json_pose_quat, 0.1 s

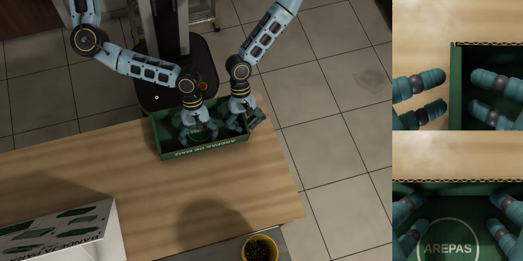R 616 -34 30, 57 -1 -82, -2 -100 0, 69, tips 19 -43 129, 19 43 129, -19 43 129, -19 -43 129. L 617 120 24, 60 -1 -80, -2 -100 0, 22, tips 19 19 108, 19 -19 109, -19 -19 108, -19 19 108. Base. Camera 997 -146 1165, -34 9 -93, 26 96 0
{"right": {"position": [0.616, -0.034, 0.030], "rotation": [0.004, 0.955, -0.008, 0.296], "gripper": 0.069, "thumb": [0.019, -0.043, 0.129], "index": [0.019, 0.043, 0.129], "middle": [-0.019, 0.043, 0.129], "ring": [-0.019, -0.043, 0.129]}, "left": {"position": [0.617, 0.120, 0.024], "rotation": [0.001, 0.948, -0.009, 0.319], "gripper": 0.022, "thumb": [0.019, 0.019, 0.108], "index": [0.019, -0.019, 0.109], "middle": [-0.019, -0.019, 0.108], "ring": [-0.019, 0.019, 0.108]}, "base": [0.000, 0.000, 0.000]}

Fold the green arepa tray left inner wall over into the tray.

{"right": {"position": [0.619, -0.034, 0.031], "rotation": [0.004, 0.955, -0.007, 0.297], "gripper": 0.070}, "left": {"position": [0.619, 0.121, 0.026], "rotation": [0.003, 0.947, -0.010, 0.320], "gripper": 0.026, "thumb": [0.019, 0.021, 0.109], "index": [0.019, -0.020, 0.109], "middle": [-0.019, -0.021, 0.109], "ring": [-0.019, 0.021, 0.109]}}
